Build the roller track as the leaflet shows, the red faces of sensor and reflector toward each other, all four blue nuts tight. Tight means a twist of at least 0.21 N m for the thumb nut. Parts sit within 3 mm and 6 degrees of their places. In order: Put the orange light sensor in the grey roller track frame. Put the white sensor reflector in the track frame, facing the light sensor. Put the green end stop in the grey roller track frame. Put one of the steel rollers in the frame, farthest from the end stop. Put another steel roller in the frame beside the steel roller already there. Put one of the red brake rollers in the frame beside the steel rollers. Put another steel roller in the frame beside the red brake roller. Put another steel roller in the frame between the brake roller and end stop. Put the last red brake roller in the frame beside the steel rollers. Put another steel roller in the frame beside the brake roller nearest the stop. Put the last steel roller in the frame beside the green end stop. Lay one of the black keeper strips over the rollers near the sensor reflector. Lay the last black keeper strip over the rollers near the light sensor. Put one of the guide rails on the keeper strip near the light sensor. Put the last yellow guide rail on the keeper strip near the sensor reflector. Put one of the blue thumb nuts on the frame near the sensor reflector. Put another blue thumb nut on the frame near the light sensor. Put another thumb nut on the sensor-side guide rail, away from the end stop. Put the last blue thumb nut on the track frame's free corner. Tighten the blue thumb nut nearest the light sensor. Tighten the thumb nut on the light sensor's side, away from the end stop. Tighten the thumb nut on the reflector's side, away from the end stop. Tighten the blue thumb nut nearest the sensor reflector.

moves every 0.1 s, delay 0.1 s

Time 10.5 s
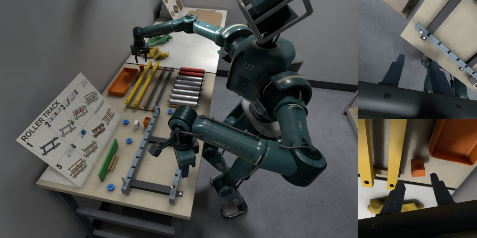C545 R441693578493597525404500474046e519628570 L503656351500600500479500598045e573615326

R499504497500507500500
R498506497500509500500
R498508498500508500500
R499512501500505500500
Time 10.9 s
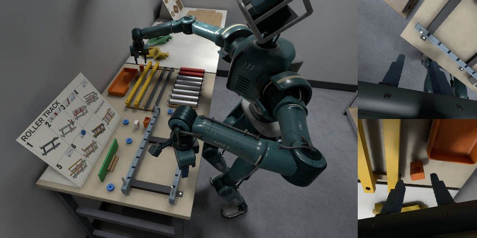C545 R440696577496597525401500485046e516629568 L503656351500600500479500598045e573615326

R499515503
R499516505
R500515504
R500512503
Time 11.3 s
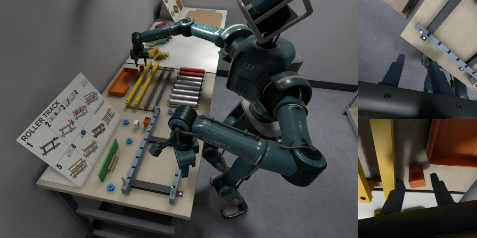C545 R440702579497597525401500487046e515631567 L503656351500600500479500598045e573615326

R500509502
R499505502
R499503501500500501469
R500502500
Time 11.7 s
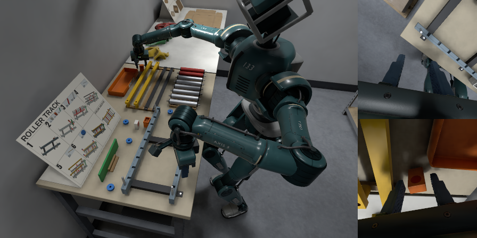C545 R440705579497597525401500487045e515633566 L503656351500600500479500598045e573615326

hold
hold
hold
hold
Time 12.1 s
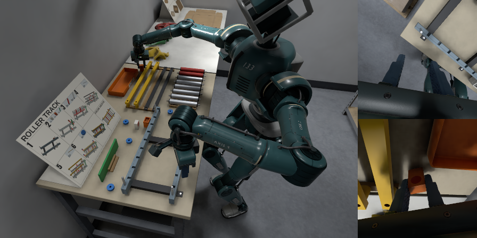C545 R440705579496597525401499487027e515633567 L503656351500600500479500598045e573615326

R500499500
R500490499
R500478496
R502467485499497499500
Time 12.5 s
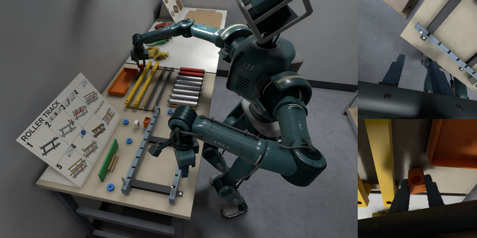C545 R440703579496597525401499487027e515632567 L503656351500600500479500598045e573615326

R505463472499493499500
R507470457499488499500
R509481446498486498500
R509490440498485498500
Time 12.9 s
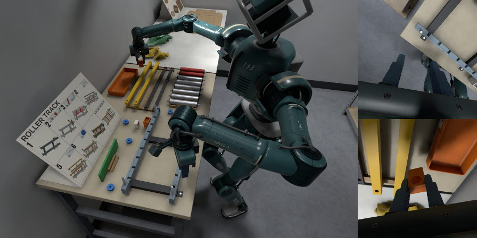C545 R443688562493597523404500471027e518627570 L503656351500600500479500598045e573615326

R509494438499484499500e495494494
R510497437499483499500
R510497438499483499500
R510497438499484499500
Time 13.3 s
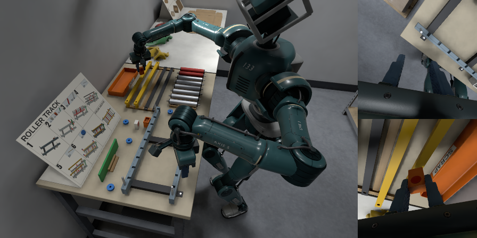C545 R447686538489597520413500451027e516625568 L503656351500600500479500598045e573615326

R510497438499484500500
R509497438499484500500
R510496438499484500500
R510496439500484500500e481495473
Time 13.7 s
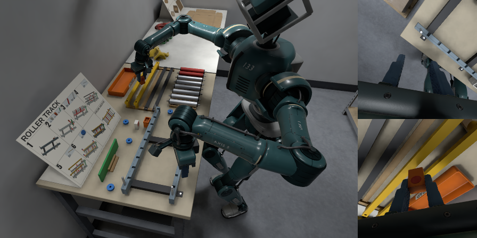C545 R451685512485598516427500432027e509625561 L503656351500600500479500598045e573615326

R510497438500483500500e480494468
R510497438500483501500
R510496438500484501500
R509495438500484501500
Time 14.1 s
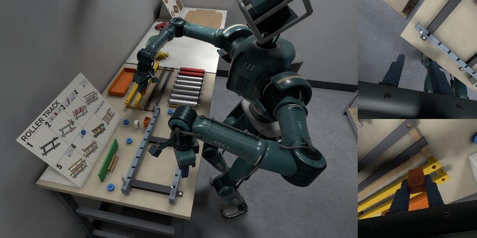C545 R456683482480597512448500414027e499623543 L503656351500600500479500598045e573615326

R510497438501484501500
R510499440501484502500
R509500446501485502500
R507503458500489501500
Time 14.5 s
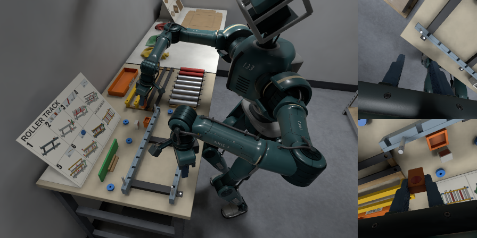C545 R460682457476597508470501405027e493623524 L503656351500600500479500598045e573615326

R505507469500492501500
R502509483500495501500
R501509493
R500507499
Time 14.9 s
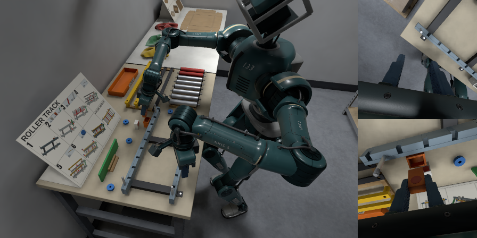C545 R461685448475597506478501403027e492624517 L503656351500600500479500598045e573615326

R500505500
hold
R500501500
hold
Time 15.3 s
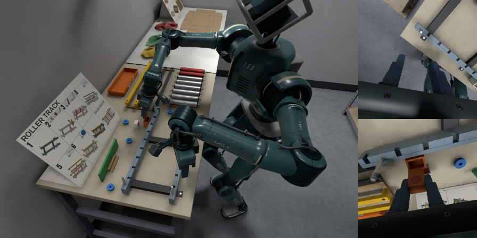C545 R461687447475597506477500403027e492625517 L503656351500600500479500598045e573615326

hold
R503504499499499499500
R506508497
R505509498499499499500
R502507499
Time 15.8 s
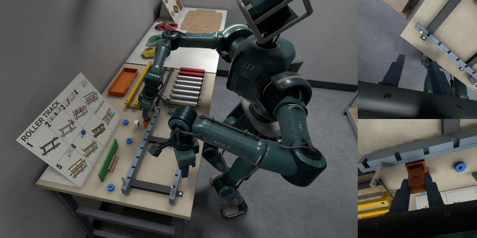C545 R463689447476597505478500402027e492626517 L503656351500600500479500598045e573615326

R500505500
R500505500
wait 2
R501504500
R501503500
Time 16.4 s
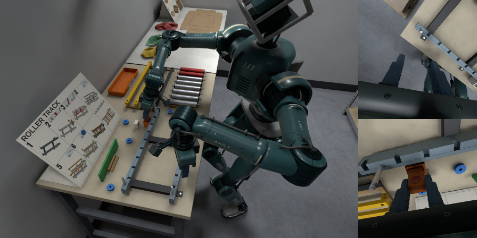C545 R463690447475597504479499402027e492627517 L503656351500600500479500598045e573615326

R502503499
hold
hold
hold
hold
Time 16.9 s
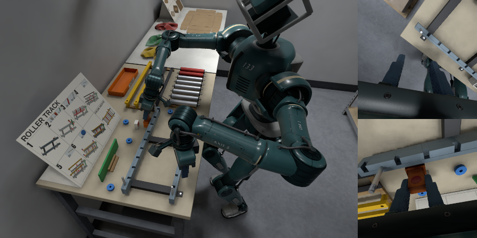C545 R463691446476597505479499402027e492627517 L503656351500600500479500598045e573615326

R501504500
R500508500
R500509500
R500505500
R500502500
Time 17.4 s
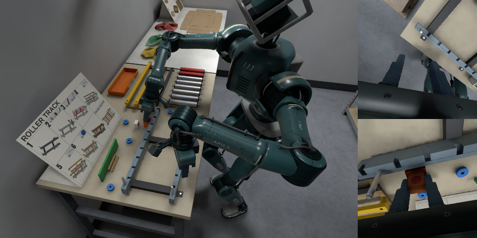C545 R463693447476597505479499402027e492629517 L503656351500600500479500598045e573615326

hold
hold
R500502500500500500515
R500502500500500500513
hold
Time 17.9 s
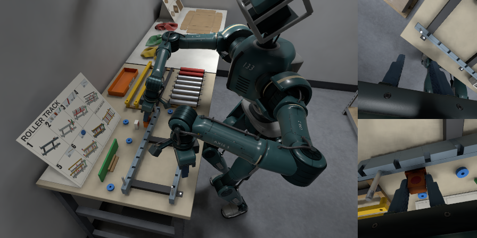C545 R463694446476597504479499402038e492629517 L503656351500600500479500598045e573615326

hold
R500494500
R500483500
R499475500498508500500
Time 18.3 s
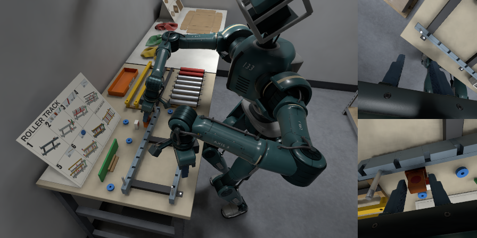C545 R463692446476597504479499402040e492629517 L503656351500600500479500598045e573615326

R497475500494521499500
R495481500492533499506
R494489500490541498500
R494496499490544499500
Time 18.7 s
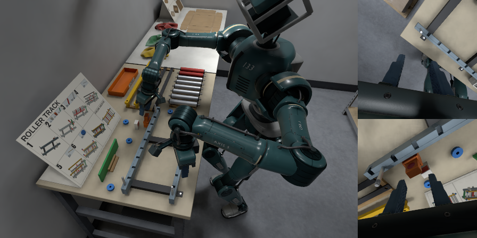C545 R462683446479598504446492416045e492625517 L503656351500600500479500598045e573615326

R494500500490545499500e500500498
R494500500491545499500e500501498
R493500500491546498500
R493501499492545498500
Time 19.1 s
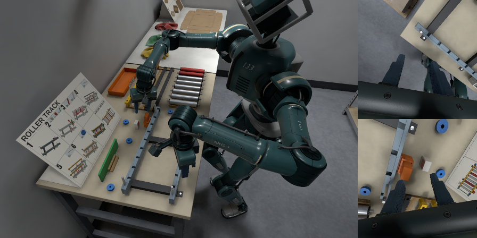C545 R459682446484599503406486471046e492626516 L503656351500600500479500598045e573615326

R493500499493545498500
R494500500493545499500
R494500500494545499500
R493500500495546498500
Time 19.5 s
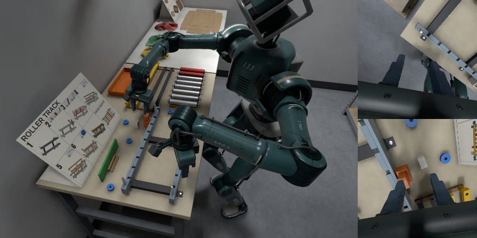C545 R456682446490599502412490546046e492628514 L503656351500600500479500598045e573615326

R493500499495545498500
R494500500496545498500
R494500500496546498500
R494503500497545498500
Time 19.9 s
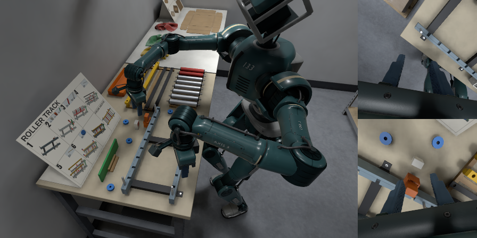C545 R453682446495600501460497592046e492629511 L503656351500600500479500598045e573615326

R494508500498543497500
R495514500499535498500
R496519500499525499500
R498520500499514499500
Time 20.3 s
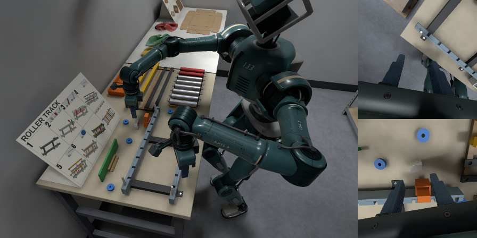C545 R451687446499600500508500600046e492632509 L503656351500600500479500598045e573615326

R499516500500506500500
R499511500
R500506500
R500503500
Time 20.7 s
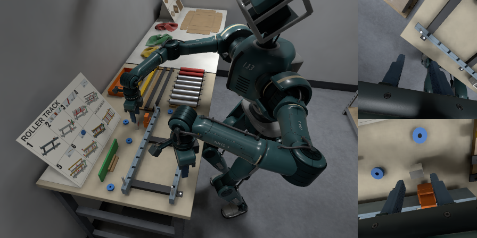C545 R450693446500600500517500599046e492635508 L503656351500600500479500598045e573615326

hold
hold
hold
R499506500499499499500
R498512500498498499500
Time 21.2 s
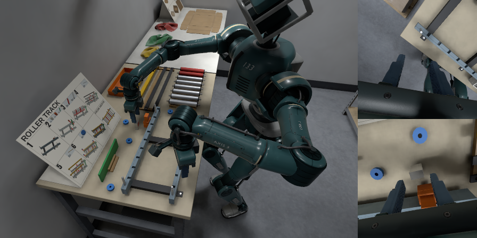C545 R450693446500600500517500599046e492635508 L503656351500600500479500598045e573615326

R498516500
R499516500
R500516500
R500515500
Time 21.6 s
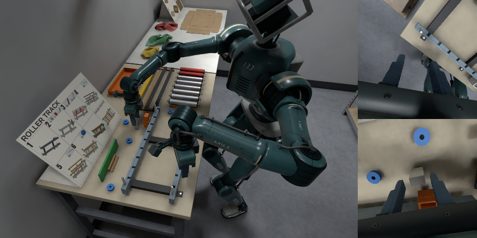C545 R450699446501600498515501599046e493639508 L503656351500600500479500598045e573615326

R500512500
R500508500
R500505500
R500504500500500500470
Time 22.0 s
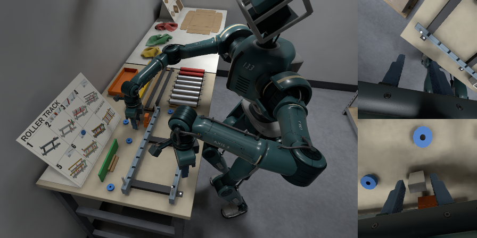C545 R450705446501600498515501599046e493641507 L503656351500600500479500598045e573615326

hold
hold
hold
hold
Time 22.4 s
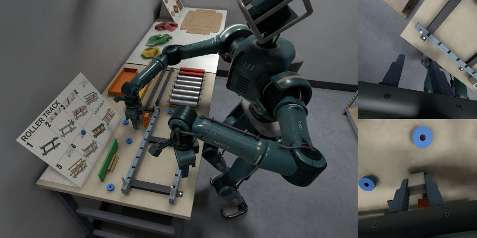C545 R450706446501600498515501599027e493642507 L503656351500600500479500598045e573615326

hold
R500498500
R500490500
R500478499500499500500
R502465496500496500500
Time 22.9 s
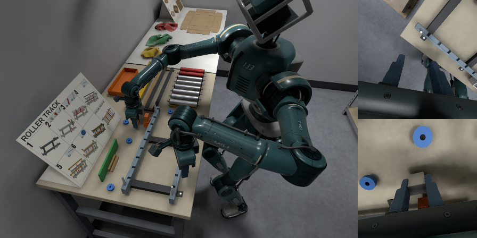C545 R450703446501600498515501599027e493639507 L503656351500600500479500598045e573615326

R506456491500491500500
R514459480500480500500
R523469470501469500500
R529483470501461500500
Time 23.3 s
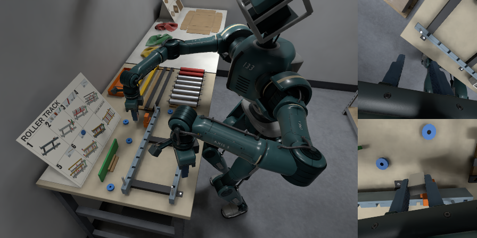C545 R452688442500600498499502600027e492633506 L503656351500600500479500598045e573615326

R532494475500457500500
R534499484500456499500
R536500490500456499500
R536499495500457500500
